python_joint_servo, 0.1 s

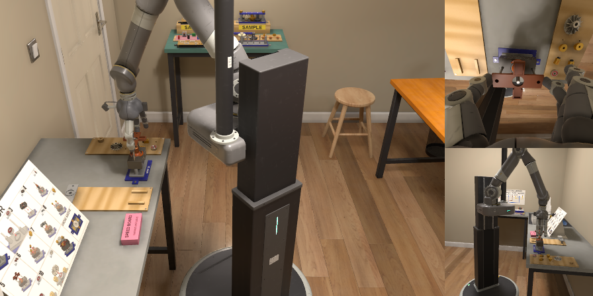R joints -50 27 -10 126 -3 31 64, 384 273 982, 2 -2 -100, 81 -58 3, 99, tips 0 -64 176, 30 98 176, 0 58 178, -30 96 176. Torso joints 879. Base. Camera -1010 834 1863, 69 -49 -54, -58 -82 -1
arm.servo_j([-0.871, 0.473, -0.166, 2.206, -0.045, 0.542, 1.120])
arm.gripper.move(0.099)
arm.move_thumb(0.000, -0.064, 0.176)
arm.move_index(0.030, 0.098, 0.176)
arm.move_middle(0.000, 0.058, 0.178)
arm.move_ring(-0.030, 0.096, 0.176)
torso.move(0.879)
base.move(0.000, 0.000, 0.000)

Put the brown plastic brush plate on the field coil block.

arm.servo_j([-0.869, 0.477, -0.165, 2.207, -0.042, 0.534, 1.121])
arm.gripper.move(0.084)
arm.move_thumb(0.000, -0.055, 0.176)
arm.move_middle(0.000, 0.044, 0.178)
arm.move_ring(-0.030, 0.095, 0.176)
